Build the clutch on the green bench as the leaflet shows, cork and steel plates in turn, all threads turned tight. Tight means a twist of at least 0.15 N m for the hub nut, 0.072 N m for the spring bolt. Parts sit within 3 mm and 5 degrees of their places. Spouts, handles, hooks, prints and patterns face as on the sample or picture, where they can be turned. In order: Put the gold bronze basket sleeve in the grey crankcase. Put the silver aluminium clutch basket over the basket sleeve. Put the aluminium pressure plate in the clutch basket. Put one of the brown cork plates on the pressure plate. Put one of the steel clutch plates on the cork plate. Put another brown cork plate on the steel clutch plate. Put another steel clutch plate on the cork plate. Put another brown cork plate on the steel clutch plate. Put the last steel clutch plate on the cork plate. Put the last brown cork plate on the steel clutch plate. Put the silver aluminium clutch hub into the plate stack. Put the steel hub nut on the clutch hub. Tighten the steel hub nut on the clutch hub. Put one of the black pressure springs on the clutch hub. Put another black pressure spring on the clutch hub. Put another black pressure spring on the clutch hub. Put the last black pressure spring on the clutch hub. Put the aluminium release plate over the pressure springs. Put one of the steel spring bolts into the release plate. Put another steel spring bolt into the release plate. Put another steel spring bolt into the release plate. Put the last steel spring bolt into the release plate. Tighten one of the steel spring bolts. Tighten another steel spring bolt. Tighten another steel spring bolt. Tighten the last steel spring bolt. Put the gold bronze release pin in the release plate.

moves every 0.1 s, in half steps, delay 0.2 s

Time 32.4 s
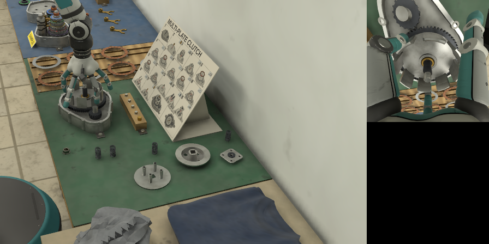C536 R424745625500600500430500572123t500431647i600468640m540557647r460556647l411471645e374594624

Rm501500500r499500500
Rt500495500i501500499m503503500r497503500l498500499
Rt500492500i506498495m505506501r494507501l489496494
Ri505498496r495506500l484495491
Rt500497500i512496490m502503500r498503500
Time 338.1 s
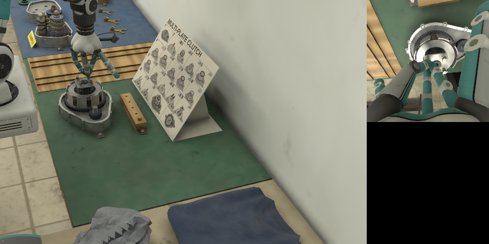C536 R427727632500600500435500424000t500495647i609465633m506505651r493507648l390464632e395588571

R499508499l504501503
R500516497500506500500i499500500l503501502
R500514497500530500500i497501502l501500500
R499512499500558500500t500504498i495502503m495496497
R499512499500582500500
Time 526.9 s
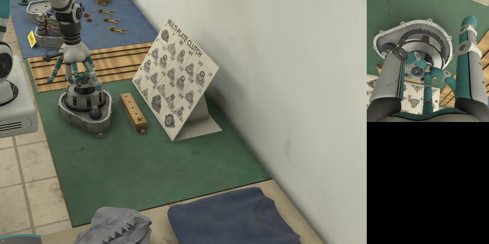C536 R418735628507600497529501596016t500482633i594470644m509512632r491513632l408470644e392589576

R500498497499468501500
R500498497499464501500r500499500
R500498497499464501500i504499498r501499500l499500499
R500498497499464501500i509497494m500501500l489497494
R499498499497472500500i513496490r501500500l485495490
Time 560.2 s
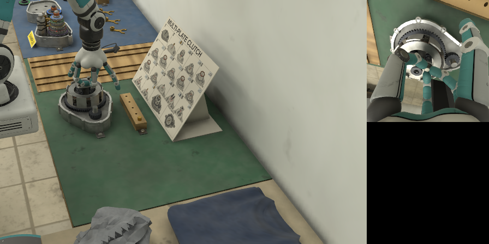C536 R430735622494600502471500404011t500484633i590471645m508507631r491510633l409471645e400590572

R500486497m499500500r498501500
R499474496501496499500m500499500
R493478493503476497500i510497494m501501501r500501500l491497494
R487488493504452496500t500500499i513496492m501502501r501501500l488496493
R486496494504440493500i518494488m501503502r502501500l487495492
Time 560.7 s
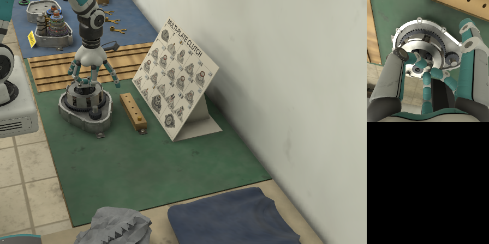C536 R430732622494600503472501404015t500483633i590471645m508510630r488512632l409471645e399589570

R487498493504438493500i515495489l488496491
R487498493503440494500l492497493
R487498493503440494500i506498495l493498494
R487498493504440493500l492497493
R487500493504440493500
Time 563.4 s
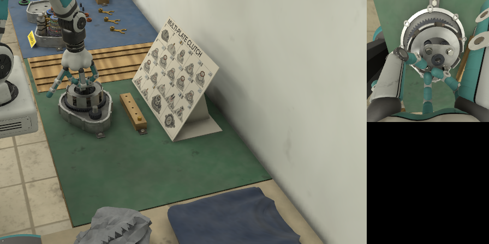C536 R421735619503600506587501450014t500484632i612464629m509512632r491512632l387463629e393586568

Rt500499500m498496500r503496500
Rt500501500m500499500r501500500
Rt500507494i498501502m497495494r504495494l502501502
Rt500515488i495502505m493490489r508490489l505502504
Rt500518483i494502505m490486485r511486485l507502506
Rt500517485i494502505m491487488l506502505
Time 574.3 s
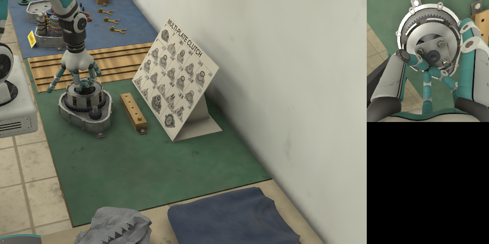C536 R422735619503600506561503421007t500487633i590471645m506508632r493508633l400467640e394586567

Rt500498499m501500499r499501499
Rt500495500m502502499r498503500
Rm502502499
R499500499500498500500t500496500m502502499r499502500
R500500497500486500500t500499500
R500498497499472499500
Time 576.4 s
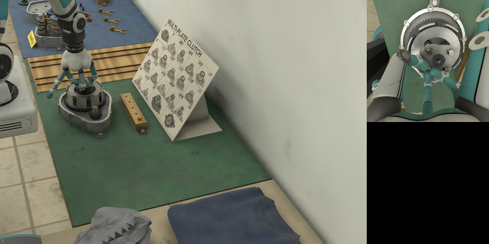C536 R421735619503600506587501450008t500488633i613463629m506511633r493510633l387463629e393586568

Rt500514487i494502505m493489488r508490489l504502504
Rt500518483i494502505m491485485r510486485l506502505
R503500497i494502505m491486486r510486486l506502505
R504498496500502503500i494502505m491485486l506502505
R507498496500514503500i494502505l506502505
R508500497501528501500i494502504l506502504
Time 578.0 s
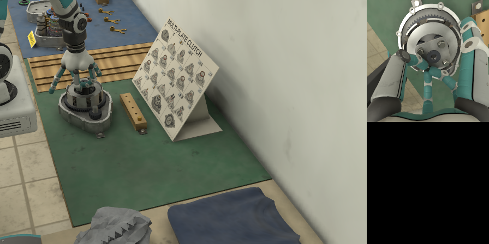C536 R422735619502600506561504421006t500487634i590471645m507507631r494509632l407470644e394586568

R504500501t500499500i501499499m500501500r500501500
R501500501
R499500501t500499500m501501500r499501500
R497500500t500499500m501501500r499501500
Rt500496500m502502500r498503500
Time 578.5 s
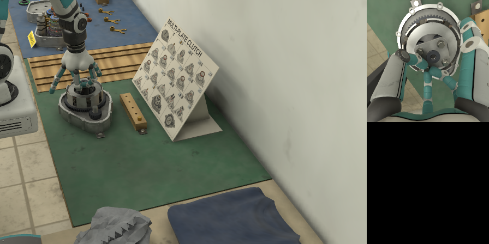C536 R422735619502600507561504421008t500486633i591470644m507508632r493509633l407470644e394586568

Rt500495501m502503500
Rt500494501
R499496499
R500486497
R503476497499506501500
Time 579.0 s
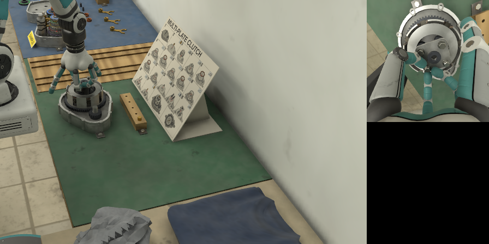C536 R421735619502600507561504421016t500482633i591470644m510511632r491512633l407470644e394586568

R513478501497524506500t500502500i509497495m500501500l491497494
R523488506499544510500t500503499i515495490r499501500l486495490
R528496509497552511500t500503499i516495490l486495490
R528498509496554510500t500502499i513496490l489496492
R527500507496550510500i508497493m500501501l492497493
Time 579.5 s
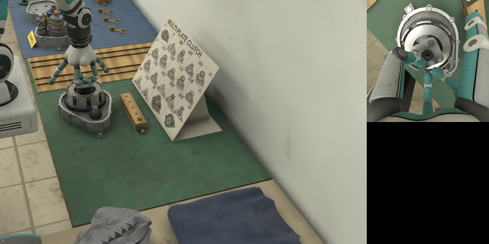C536 R424731620499600505542505409017t500482633i601467639m510512632r491513633l398467638e394586566

R524500507494542508500i504499496
R516500504497524506500i502499498l497499497
Rl496499496
hold
hold
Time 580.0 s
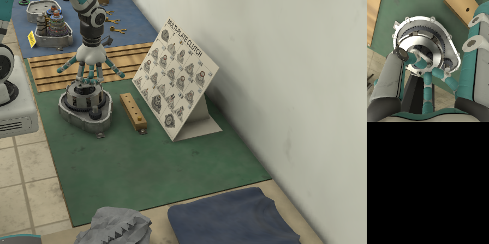C536 R430732623492600503508503400017t500483633i608465634m510513633r490513633l390464632e399588570

R497504497500498497500i504499496
R497510497
R499512496500498497500
R499512496
R500508497
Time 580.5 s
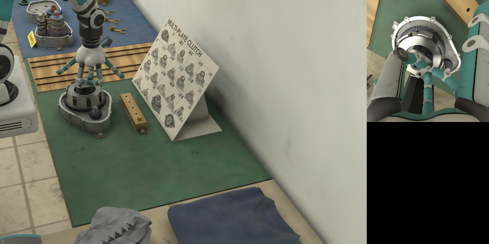C536 R430733623494600503509503400017t500483633i608465634m510513633r490513633l390464631e399589570

R499504499
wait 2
Rt500502500i505499495m499498500r501499500l498499498
Rt500505500m497496500r503496500
hold
R499500496t500505500m496496500r503496500
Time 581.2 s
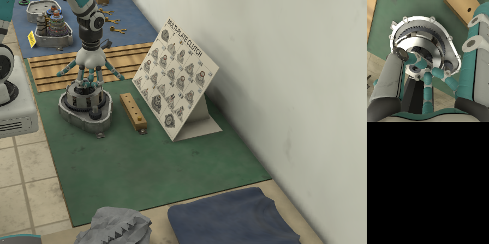C536 R430735622494600503509503400016t500484632i608465634m510513633r490513633l390464631e400590571

Rt500499500m496496500r503496500
Rt500499500m499500499r503495500
Rt500504497m497497497r502497497
Rt500513491i502499498m493492491r506493491l501501501
Rt500518485i499500501m490487486r509488486l504501503
Ri496501503m490486486l506502505
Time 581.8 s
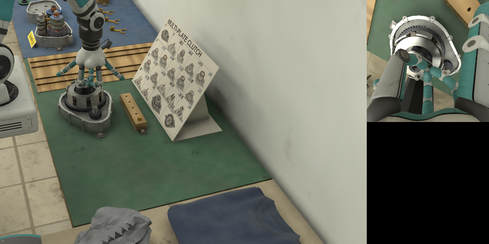C536 R430735622494600503509503400008t500487633i608465634m507509633r493508634l389464631e400590571

Rt500518484i495501504m489485484r511486484l506502505
R500498494t500515488i494502504m491487488r509489488l504502503
R500498492500504500500t500513490i494502504m492488489r508490489l503501502
R501498490500516500500t500514489r509490489
R501500490500528500500t500516487i495502503m491487487r510489487l503501502
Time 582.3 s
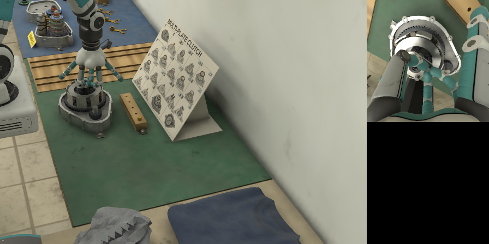C536 R430735622494600502509503400007t500488632i603466638m507509633r493508633l398467639e400590572

R503500489499534501500t500517485i495502503m490486485r511487485l503501502
R504500487499536501500t500518484i495502503m489486485l503501502
R504500484499536501500i495501502
R504500484499534501500i496501502
R504500484499522501500
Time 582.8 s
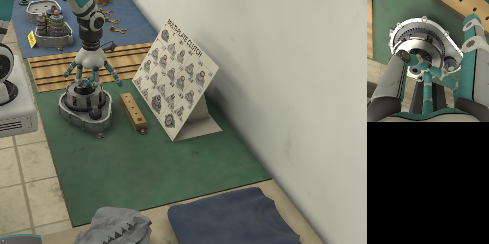C536 R430735622495600503489502401006t500488633i596469642m507508633r493509633l402468641e400589571

Ri497501501
hold
hold
R500500492t500510492i501500500m495494494r506493493
R499500496t500501500m500500501r501500500
R497500500t500499500m500501500r500501500
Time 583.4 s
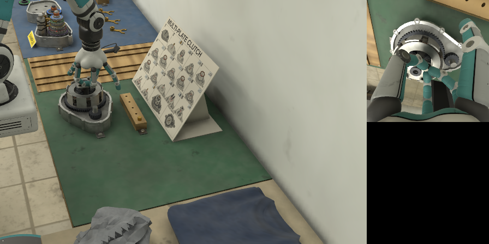C536 R431735622495600503470502405005t500488633i589471645m506506631r493508633l403468642e400589571

R496500501t500499500m501501500
Rm501501499r500501499
Rt500498500m501501499r499501499
Rt500495500m502504499r497503499
Rt500495500m502504500r497503500
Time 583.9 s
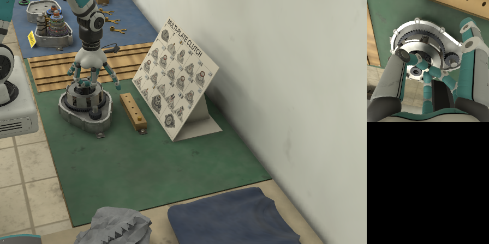C536 R430735622495600503470501405008t500486633i591471645m507507632r492509633l403468642e400590571

Rt500498500r497503500
Rt500501500r497503501
R499498499500492500500m500500501
R499498499501478499500r497502502
R499498499503468500500m500499500r499500501
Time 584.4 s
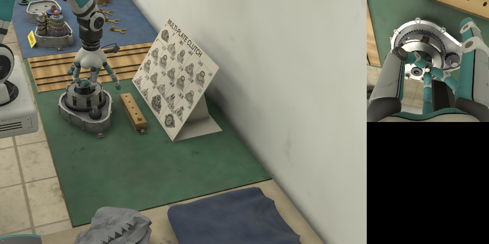C536 R430735622494600503470501405015t500482633i591471645m509511632r491512632l403468642e400590571

R497498497503466500500i511496494m500502500r501500500l492498495
R499498499501466499500i513496492l489496491
R499498499503464497500i513496492l488496491
R500498497503472500500i509497493l492497493
Ri509497493l494498495
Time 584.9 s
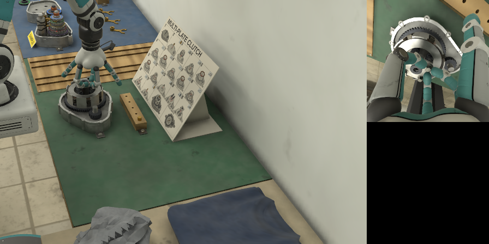C536 R430735622494600502496502400016t500483633i599468641m509512632r489514633l398467638e400590572

R497500497500496500500i504498496
Ri503499498l496499496
Ri504499497l498499498
Rt500503500i505498495m498498500r502497500l498499498
Rt500505500m497496500r503496500
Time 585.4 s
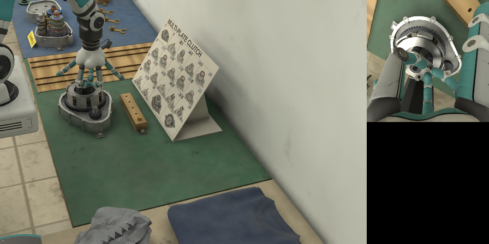C536 R430735623494600503509503400017t500484632i607465634m509513632r490514633l389464631e400590571

Ri503499497r503496500
R499500496t500505500m497496500r503496500l499500499
Rt500501500m500501500r503496500
Rt500499500r504496500
Rt500504497m498497498r503497497
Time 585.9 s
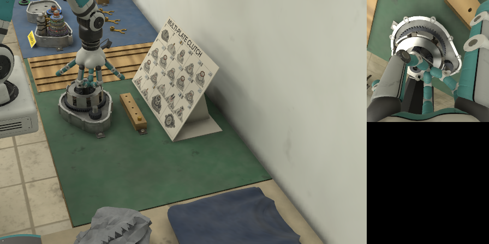C536 R430735623494600503509503400008t500488633i610464632m507510633r492509633l388463630e400590571

Rt500511491i500501500m493491492r506492491l501500501
Rt500518485i497501503m490486487r510488485l504501504
Rt500514489i494502505m492489490r508489488l507502506
R500498494t500512490i494502505m492490491r508490489l507503506
R500500492i494502504l506502505
R500500489500508500500t500513489i495501503m492489490r508489488l505502504
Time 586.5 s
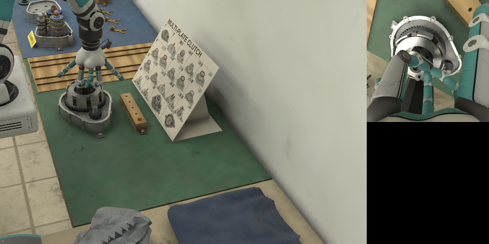C536 R430735623494600503509503400006t500489632i606466636m507510632r493509633l393465635e400590572

R503500489500522500500t500515487i497501502m491488488r509488486
R504500487499534501500t500517486i494502503m490487487r510487485l503501502
R506500486499538501500t500518484i494502504r510486484
R506500483497538503500
R506500483497536503500i495502503m490487486l501500501
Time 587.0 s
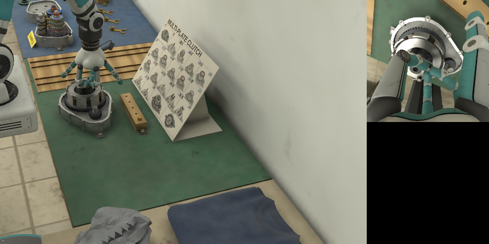C536 R430735622495600503492503400006t500488633i598468641m507508632r493508633l400468640e400589571

R504500482497528500500t500519483i497501501r511487485l502501501
R503500483497514500500
R501502484499504501500i498500500m492489488
R501502484i497501501m492490488l503501501
Rl504501502
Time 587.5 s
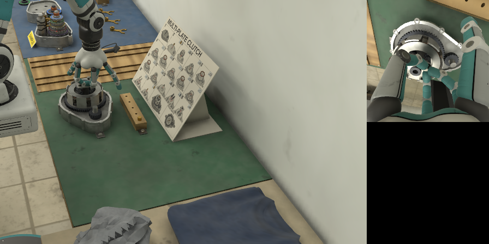C536 R431735622495600503470502405004t500487633i592470644m505506631r492507633l403469641e400589570

R500502489t500511492i500500501m496495494r506493493l501500501
R499502493t500500499i502499499m500499500r500499500l498499499
R496500499t500499500m500501500r500501500
R496500501t500499500i501500499m501501500r500501500
R496500504t500499500m501502500r500501499
Rm501502500r499501499
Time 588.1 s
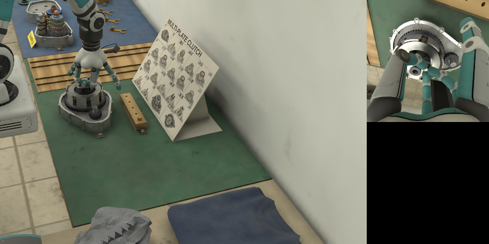C536 R430735622495600503470501405006t500486633i591470644m505505630r491507633l404469642e400589571

Rt500496500m502504500r497504499
Rm502504500
Rt500498500m502504500r496504500
R497500497500492500500m501502500r496503501
R497500497501478499500m500500501r496502502
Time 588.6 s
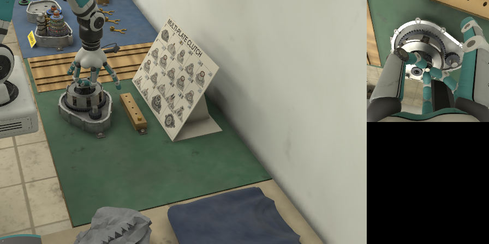C536 R430735622494600503470501405013t500483634i592470644m508509630r490510631l403469641e400590571

R499500499503470497500m499499500
R499498499503466497500
R500498497503464500500r501499500
R500498497503464500500
R500498497501472499500r502499500
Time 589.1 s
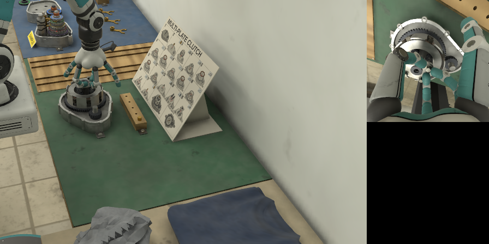C536 R430735623495600503489502401017t500483633i592470644m508511631r486513633l403469641e400590572

hold
Rr501499500
hold
hold
Rt500504500i521493485m499499502r504499500l484495488
Rt500506500m498498502r505497500
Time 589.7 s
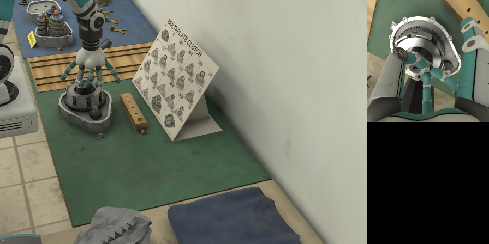C536 R430735623495600503509503400015t500483633i592470644m508510631r488511633l403469641e400590571

Ri518494487r505497500
Rt500506499m501501500r504496499
Rt500501499r504496499
Rt500504496i499500501m497497497r503497497
Rt500511490i495502505m492490492r506492491l502501502
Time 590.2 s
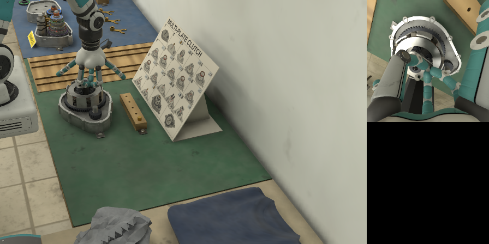C536 R430735622495600503509503400008t500488634i613463629m508510633r493509633l388464630e400590571

Rt500517485i494502505m489486487r510487485l505502505
R499498496t500514489i494502505m492489491r508489488l507502506
R500498492t500513490i494502505m492490491r508490489l507502506
R501500487500508500500i494502505l506502505
R501500487499522501500t500515488i494502505m492489490r509489488l506502505
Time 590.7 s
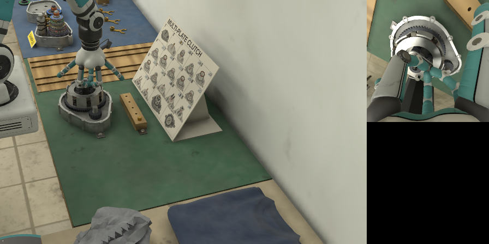C536 R430735622495600503509503400006t500489632i607466634m507509632r493508633l393465634e400590571

R504500487499532501500t500517485i494502504m491488488r510487486
R507500484499536501500t500518483m489487486
R507500482497536503500r510488487
R507502482497536503500i496501502l501500501
R507502482499530501500i495502503
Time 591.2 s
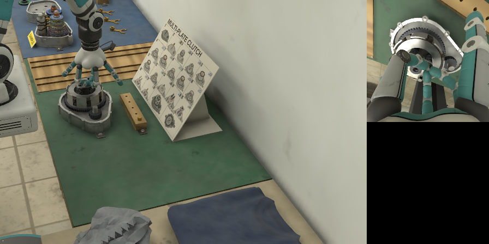C536 R430735622495600503486503401005t500488633i599468640m507507632r493506632l399467639e400589571

R504502482499516501500i494502503
R503502483
Rt500521481i496501502m493490489r513489485
Ri496501502
R501502487t500511491i499500501m496495495r507494493
R497502494t500500499i502500499m499500500r500499500l499500500
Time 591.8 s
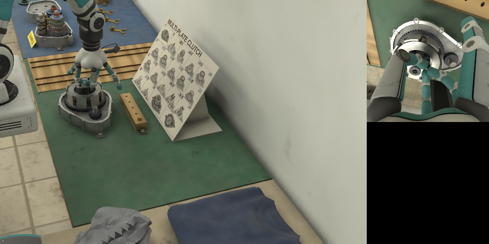C536 R431735621495600504470502405004t500486634i592470644m504505630r491505632l401468641e400589570

R496502499t500499500m500501500r500501500
R496502504t500499500m501501500r499501500
R494502506t500499500m501502500r500501500
Rt500498500m501502500r499501499l501500501
Rt500495500m502504500r497504500l500500501
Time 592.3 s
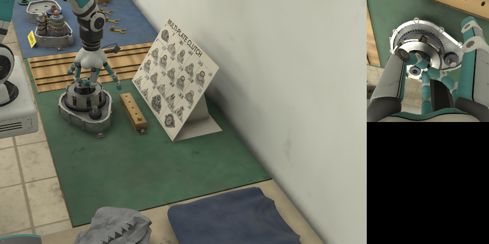C536 R431735621494600503469501405006t500485634i593471644m504505630r490506633l401468641e400589571

R499500501t500495500m502504500r496504500
Rt500497500
R499500499501492499500r495503501
R497500497501478499500t500502500m500499500
R497500497501468499500m500499500r495502502
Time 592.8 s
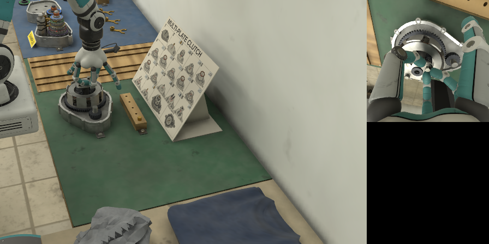C536 R430735623494600503470501405015t500480634i593471643m507510630r490510631l402468641e400590571

R497500497501466499500
R499498499503466497500r499500501
R499498499504464499500t500500501r502499500
R500498497503472500500
R500498497500486500500
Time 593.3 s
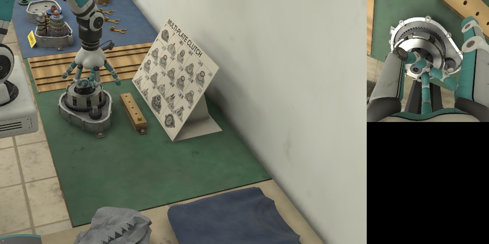C536 R430735623495600503499503400017t500482634i593471643m508510630r485511633l402468642e400590572

Rm499499500r501499500
Rt500499500
R497500497
Rt500505499i520493486m502502502r505500500l485495487
Rt500506499r507498500
Rt500506499
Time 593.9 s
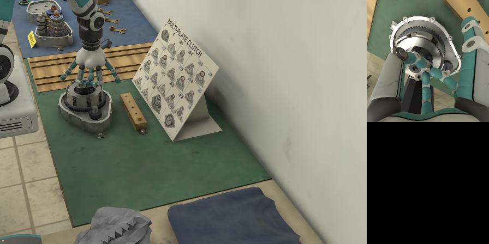C536 R430735623494600503509503400014t500482634i593471643m507510631r487510633l402468642e400590571

Rt500506500r504497500
Rt500503500r500500499
Rt500506495i499500500m496495496r504495495l496499497
Rt500512488i497501503m492490491r508489488l499500499
Rt500516484i494502505m490487487r511485485l503501502
R500498494i494502505m491488488l506502505
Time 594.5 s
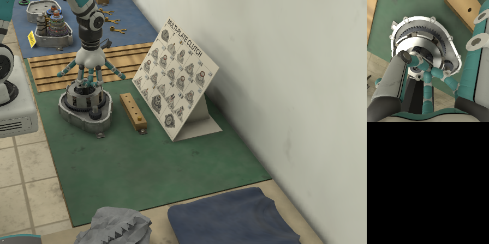C536 R430735623494600503509503400008t500490633i612464630m509511632r493509633l391465633e400590571

R500498489t500516485i494502505m490488488l506502505
R501498487500508500500i494502505l506502505
R503500486499522501500i494502504l506502504
R504500484499532501500t500517484i497501502m490489489l505501503
R506500483499536501500
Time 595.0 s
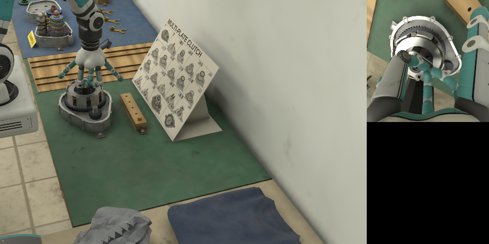C536 R430735622495600503507503400006t500489632i603467638m508509631r493507632l397467637e400589571

R507500482496538501500i497501502m490489488l505501503
R507500482496538501500
R507500482499530501500l505502503
hold
hold
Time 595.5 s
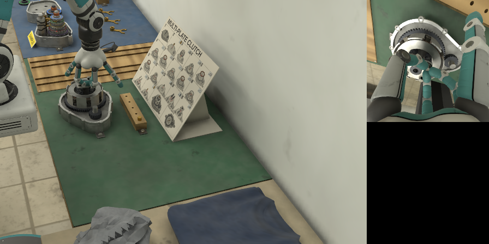C536 R430735622495600503476502403005t500487633i598468641m506507630r493506632l404468642e400589571

R503502483
Rt500520482m495492491l502501501
R501502487t500511492m497496496r508494493l501500500
R497502494t500501500m500500501r500499500l499500500
R494502500t500499500m500501500r500501500
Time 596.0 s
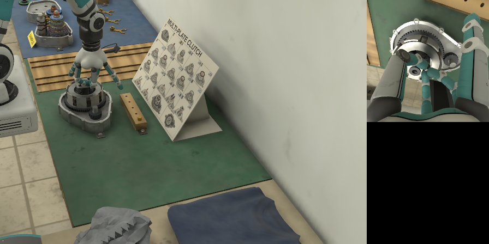C536 R431735621495600504470502405005t500487634i597469642m504506629r490505633l407470644e400589570

R493502504t500499500m501501500r500501500l499500500
R494502506t500499500m501502500r500501499
Rt500499500
Rt500495500m502503500r497503500
R497500500m502503500r496503500
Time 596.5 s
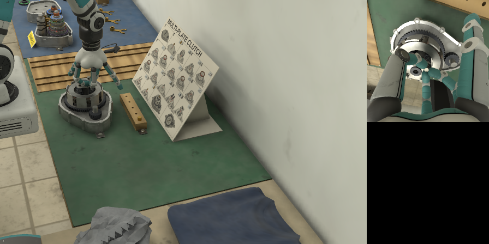C536 R430735622494600503470501405008t500485634i597469642m505507629r490507633l406470644e400589571

Rt500495500m502503500r495503500
R497500500500494500500t500498500m501502500r494503501
R497500500501480499500t500501500m499500500r493502502
R497500497501468499500t500502500m499499500
R497500497501464499500r495502503
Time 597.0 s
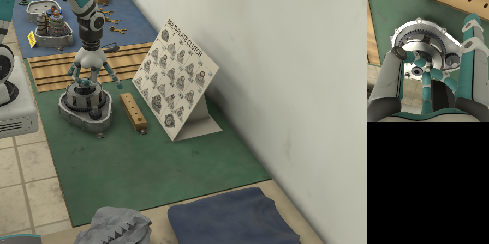C536 R430735623494600503473501404016t500480634i597469642m507511629r489509631l406470644e400590572

R499500499503464497500
R499498499504464499500r498501502
R499498499503472500500r502499500
Rr503499499
R497500497m500498499
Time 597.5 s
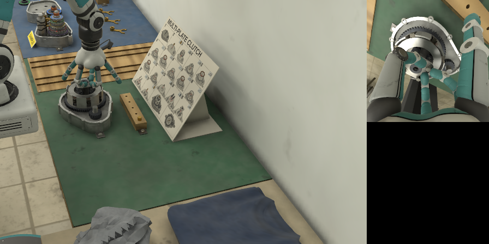C536 R430735623494600503506503400018t500482633i597469642m507511630r483511634l406470644e400590571

Rr502499499
hold
Rt500504500i516494487m503503503r507500500l481493485
Rt500506499r507499500
Rm502503503r506498500
Rt500506499r504496499l493498494
